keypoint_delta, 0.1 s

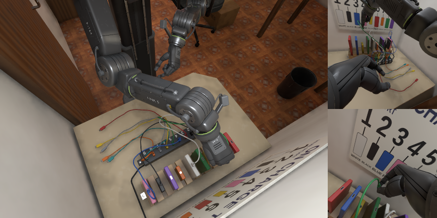R 170 514 98, 22 98 2, 48 -9 -87, 0, tips 11 34 104, 14 50 107, 5 38 53, -8 36 48, -18 36 43. L -16 555 421, -70 66 -25, -42 -10 90, 10, tips 13 -23 104, 13 -56 105, 5 -36 62, -8 -34 55, -18 -33 50. Base. Camera 759, 1 90 43, 100 -1 0

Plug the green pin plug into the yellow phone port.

R505556505504496521505499520t503515494i503481493r500500500l500500500 L500500500501501496498500504t500500500i499500500m500500500r500500500l500500499 B500500500
